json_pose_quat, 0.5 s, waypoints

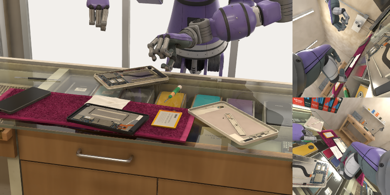R 635 -215 164, 1 0 -100, 94 34 1, 0, tips 17 38 106, 19 57 108, 7 43 74, -10 41 66. L 644 -40 74, 72 -17 -67, -48 57 -67, 16, tips 17 -25 106, 17 -68 107, 6 -44 74, -10 -40 66. Camera 1964 187 538, -90 -18 -39, -20 98 2
{"right": {"position": [0.635, -0.215, 0.164], "rotation": [0.003, 0.574, 0.819, 0.001], "gripper": 0.000, "thumb": [0.017, 0.038, 0.106], "index": [0.019, 0.057, 0.108], "middle": [0.007, 0.043, 0.074], "ring": [-0.010, 0.041, 0.066]}, "left": {"position": [0.644, -0.040, 0.074], "rotation": [0.318, -0.386, 0.828, -0.254], "gripper": 0.016, "thumb": [0.017, -0.025, 0.106], "index": [0.017, -0.068, 0.107], "middle": [0.006, -0.044, 0.074], "ring": [-0.010, -0.040, 0.066]}}

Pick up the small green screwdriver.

{"right": {"position": [0.635, -0.216, 0.164], "thumb": [0.018, 0.038, 0.106], "index": [0.018, 0.056, 0.108], "middle": [0.006, 0.043, 0.073]}, "left": {"position": [0.676, -0.009, 0.056], "rotation": [0.309, -0.139, 0.928, -0.156], "middle": [0.006, -0.044, 0.075]}}
